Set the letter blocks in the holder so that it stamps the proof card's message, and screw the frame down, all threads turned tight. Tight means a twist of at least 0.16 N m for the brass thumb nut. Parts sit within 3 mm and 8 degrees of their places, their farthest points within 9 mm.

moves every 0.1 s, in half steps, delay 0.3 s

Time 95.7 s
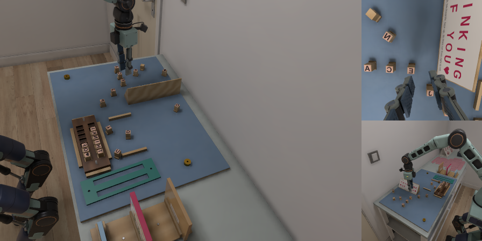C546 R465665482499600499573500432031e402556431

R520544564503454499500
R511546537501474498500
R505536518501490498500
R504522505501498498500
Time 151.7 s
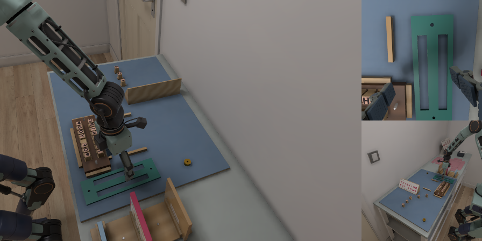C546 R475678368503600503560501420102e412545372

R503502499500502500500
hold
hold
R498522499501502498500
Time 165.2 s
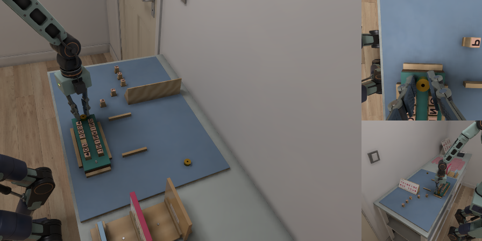C546 R431679424501600500580499559023e395537388

R506506502501560498500
R503506499500522500500
hold
hold
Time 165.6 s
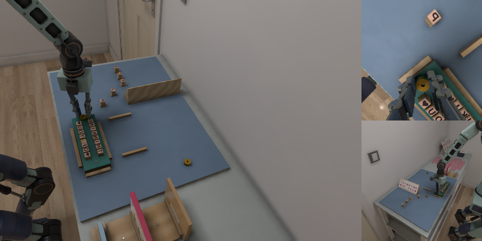C546 R433679424501600500600499494023e393538392

R502506501500500500510
R502506501500500500505
hold
hold
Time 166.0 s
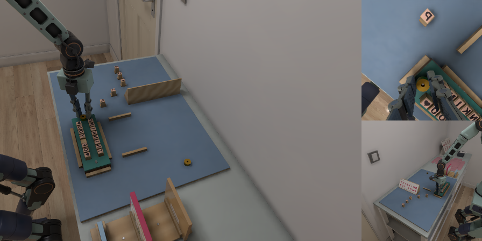C546 R433679424500600500599500489023e393538392

R500496500
R500492500
R500486500
R500482500
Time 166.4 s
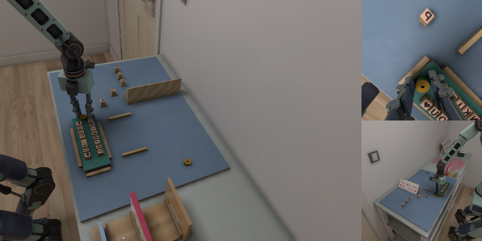C546 R433680424500600500599500489029e393538393

R499486494500474500471
R499494487500426500500
R497500486501392503500
R498502492501382503500
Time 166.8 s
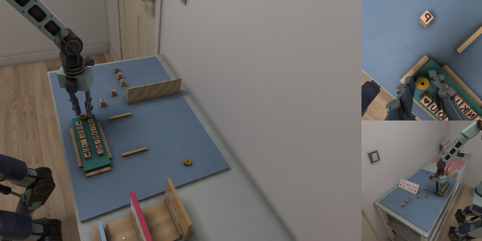C546 R433677424501600500600499492029e391537391

R499502497500382500500
R500500500500382500500
R500500500499380502500
R500500500499382502500
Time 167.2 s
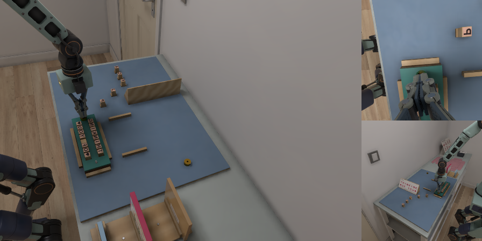C546 R433676422500600500576500565000e393536386

R499502502502384501500
R500504500502382501500e517506482
R500510500500408500500
R499518502500458500500
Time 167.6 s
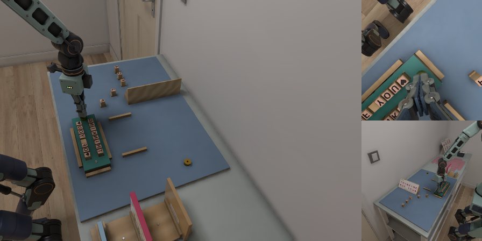C546 R433676422500600499497501600000e397537382

R500518500500518500500
R500516500500574500500
R500516500500608500500
R500516500500620500500
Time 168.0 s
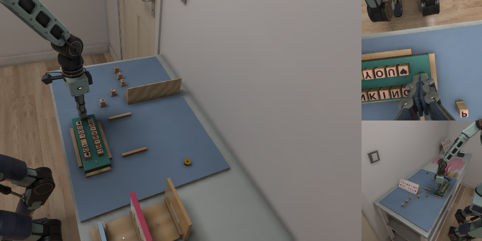C546 R433678422500600500449500586000e400538379

R500516500499622502500
R500516500499622502500
R500516500498622499500
R500516500498622499500
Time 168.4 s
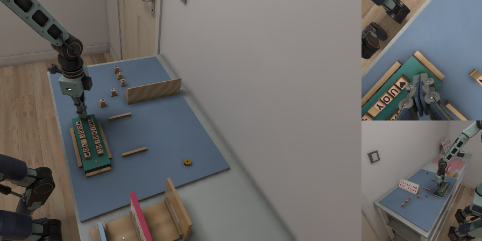C546 R433678422500600501523499597000e397538383

R500516500500622500500
R500516500500620500500
R500516500500620500500
R500516500500622500500
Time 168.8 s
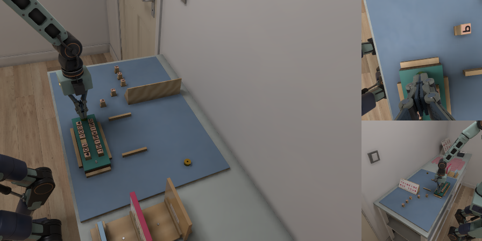C546 R433678422500600500591500542000e394537388

R500516500500622500500
R500516500500620500500e489508538
R500516500500620500500e489508538
R500516500498622499500
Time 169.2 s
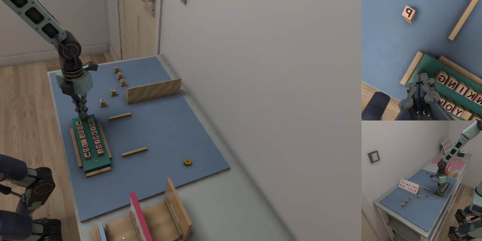C546 R432678422500600501589500455000e390537392

R500516500500622500500
R500514500500622500500
R500514500498622499500
R500514500498620499500
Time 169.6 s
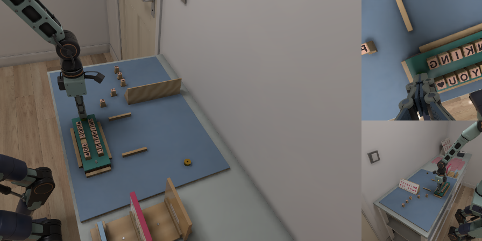C546 R432678422500600500521500402000e386537398

R501514498500620500500
R501514498500620500500
R501514498498622499500
R501514498498624499500
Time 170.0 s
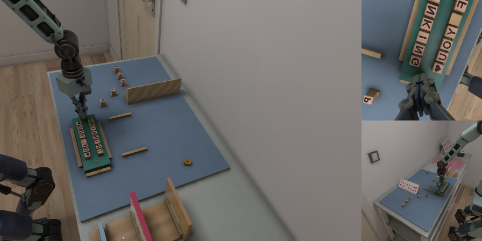C546 R432678422500600500437500422000e383538404

R501514498498622499500
R501514498498620499500
R501514498498622499500e477528552
R501514498498620499500e475532555
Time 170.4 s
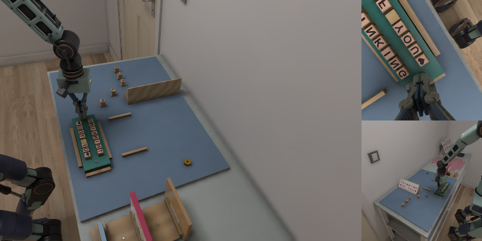C546 R432678422500600501400500502000e379540410

R503514499498596499500
R503514499498548499500
hold
hold
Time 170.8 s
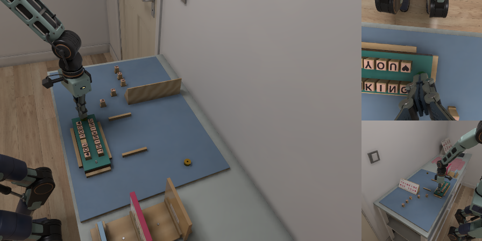C546 R432678422500600500437500577000e373544419

R501502498
R501492498500494500500
R500490500499452502500
R502492501500408500500
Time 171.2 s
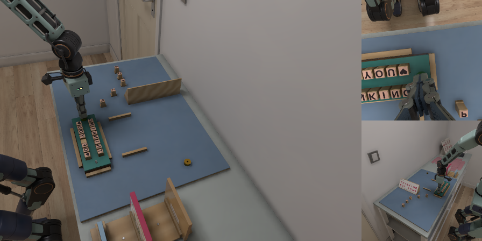C546 R432678422500600500446500584000e372545421

R502498501500386500500
R500500500500384500500
R500500500500382500500
R500500500499382502500
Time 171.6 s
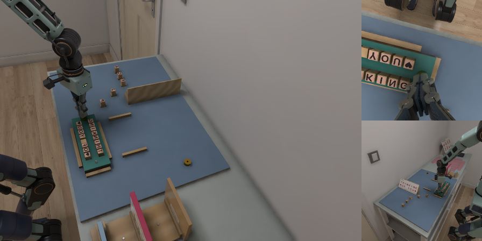C546 R433677422500600500414500550000e373543416

R500500500501382503500
R500500500502382501500
R500500500502382501500
R499500502500382500500
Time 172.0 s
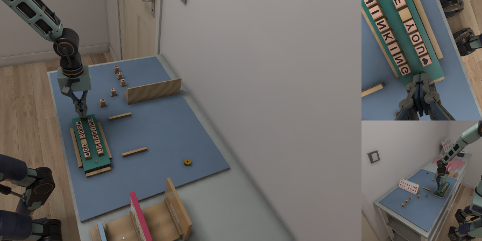C546 R433677422500600499407500464000e378539409

R500500500500382500500
R498500499499382502500
R500502500499384502500
R502502501502384501500
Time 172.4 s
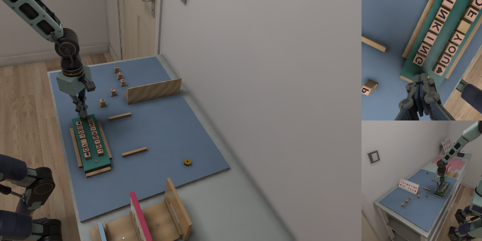C546 R433677422501600500471500404000e382537402

R500500500502382501500e512498482
R498500499500384500500
R499500502500382500500
R500500500499382502500
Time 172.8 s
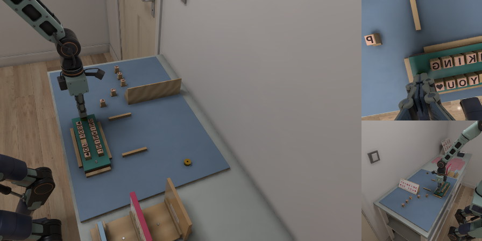C546 R433677422500600500556500417000e386537397

R501500498499382502500
R500502500502382501500
R500500500502384501500
R500500500500382500500
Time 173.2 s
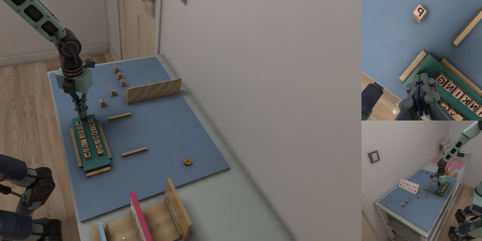C546 R432677422500600500600500493000e389536393

R500500500500382500500
R500502500499384502500
R500500500501384503500
R500500500502382501500e511502483
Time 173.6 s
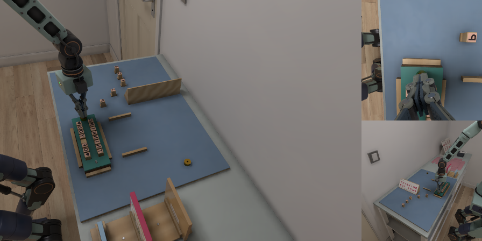C546 R433677422500600500568500573000e392536388

R500504500502382501500
R497508501500390500500
R500514500500434500500
R500520500500484500500
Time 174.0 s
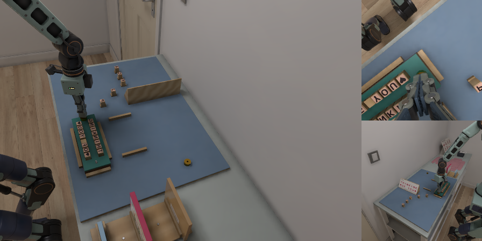C546 R433677422500600500485500599000e395537384

R500518500500546500500
R500518500500596500500
R500518500500618500500
R500518500500622500500
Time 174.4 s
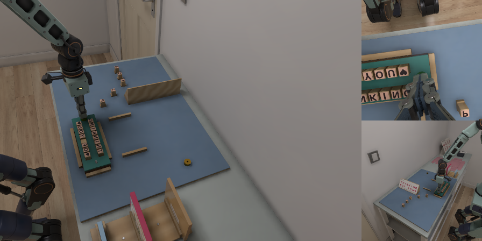C546 R432678422500600500452500588000e398538382

R500518500499622502500
R500518500499622502500
R500518500498620499500
R500518500498620499500
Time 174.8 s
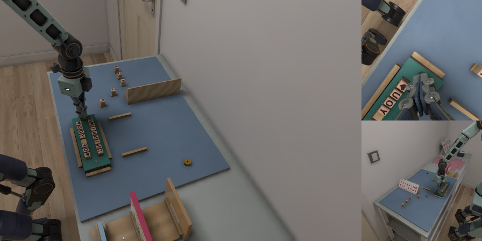C546 R432678422500600501535499594000e395537386

R501518498500622500500e491506535
R501518498500622500500e490508537
R501518498499624502500
R501516498500622500500
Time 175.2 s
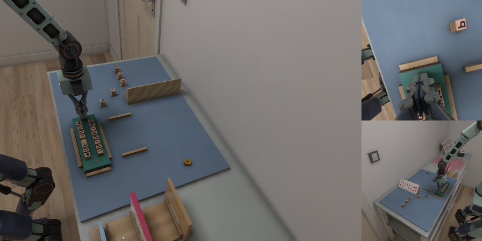C546 R432678422500600500595500532000e392537391

R500516500498622499500
R500516500498622499500
R501516498500622500500
R501516498500622500500
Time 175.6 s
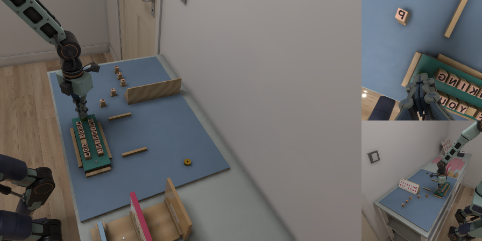C546 R433678422501600501584500446000e388537396

R500516500500622500500
R500516500498620499500
R500516500498620499500e484516545
R500516500500622500500e483518547
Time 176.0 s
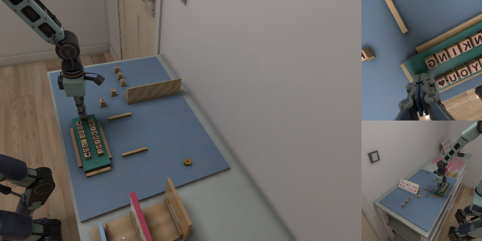C546 R433678422500600501509501400000e385538401

R500516500500624500500
R500516500498620499500
R500516500498620499500
R500516500498620499500
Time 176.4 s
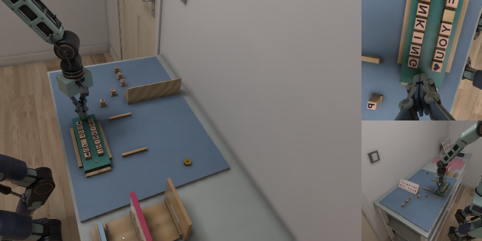C546 R433678422500600501428500431000e380540408

R500516500498620499500
R500516500498620499500
R502516501498624499500
R502516501498616499500
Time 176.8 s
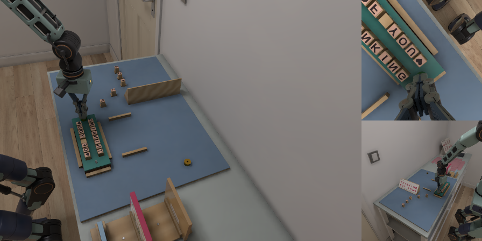C546 R432679422500600500401500512000e375543416

R502514501498570499500
R502514501498526499500
hold
hold
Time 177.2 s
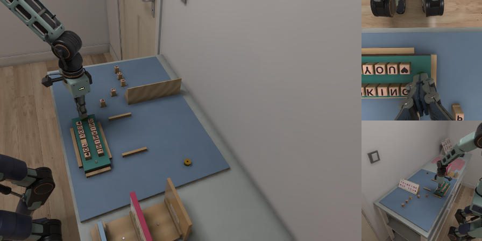C546 R432679422500600500442500582000e370548424

R503502499
R502492501500494500500
R502490501500452500500
R500492500500406500500e515478467
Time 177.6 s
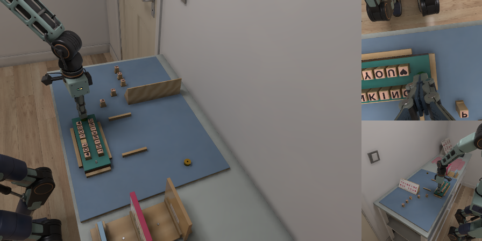C546 R432679422500600500446500584000e369548426

R501498498500386500500
R500500500499384502500
R500500500499384502500
R502500501502382501500
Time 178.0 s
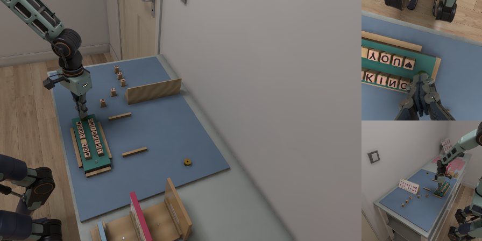C546 R433677422500600500413500550000e370545421

R500500500502382501500
R500500500500382500500
R499500502500382500500
R500500500502382501500
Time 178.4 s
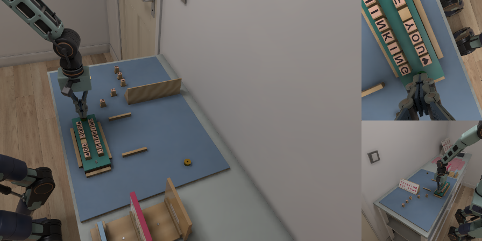C546 R433677422500600500407500464000e376541412

R500500500501384503500e517494478
R500500500499382502500
R500502500500382500500
R500502500502382501500
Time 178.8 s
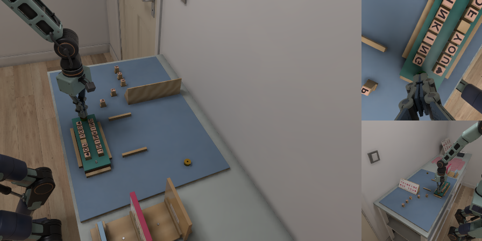C546 R433677422500600500470500405000e380538405

R498500499502382501500
R500500500500382500500
R500500500500382500500
R502500501500384500500
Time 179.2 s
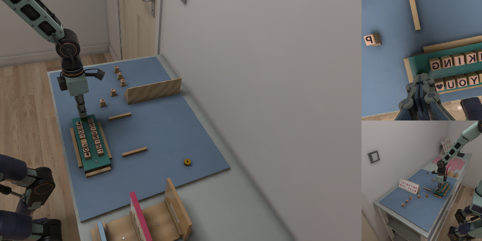C546 R433677422500600500556500417000e384537400

R500500500500382500500
R500500500499382502500
R500502500499382502500e512500486
R500502500502382501500
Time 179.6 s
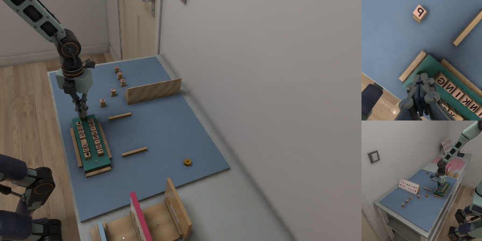C546 R433677422500600500600500492000e388536395

R498500499502382501500
R500500500500382500500
R500500500500382500500
R500500500500384500500
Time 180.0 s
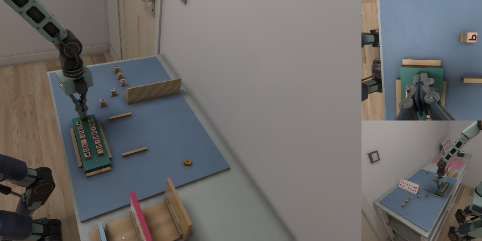C546 R433677422500600500568500573000e391537391

R498504499501382503500
R500508500501390503500
R500516500500434500500
R500520500500486500500
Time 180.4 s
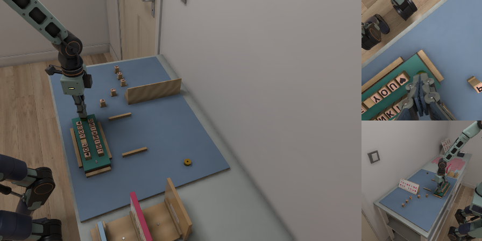C546 R432677422500600500485500599000e394537386

R497518501500546500500
R497518501500596500500
R497518501500618500500
R499518502499622502500
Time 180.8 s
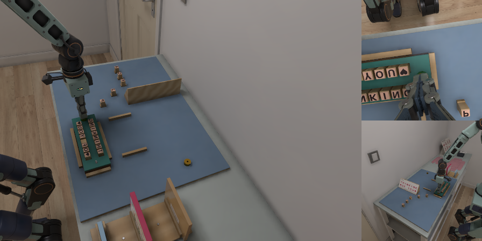C546 R433678422500600500452500588000e397538384

R499518502499620502500
R499518502500620500500
R499518502498622499500
R502518501499622502500
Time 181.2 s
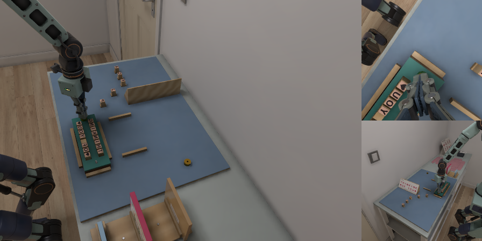C546 R433678422500600500534500594000e394537388

R502518501500622500500
R502518501498622499500
R502518501500622500500
R502518501500620500500
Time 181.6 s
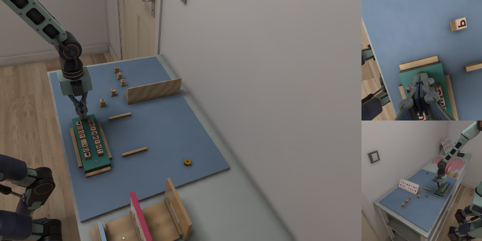C546 R432678422500600501595500532000e391537392

R503518499498622499500e489510541
R503518499498624499500e489510541
R503518499500622500500e489512538
R501518498500620500500e489512538
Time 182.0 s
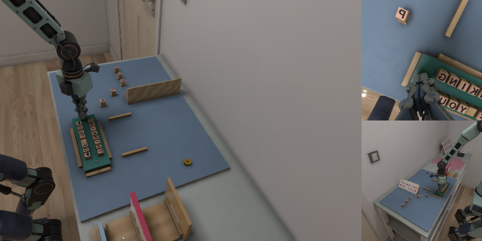C546 R432679422500600501584500446000e388537397

R501516498498622499500
R501516498498622499500
R501516498500622500500
R501516498500622500500
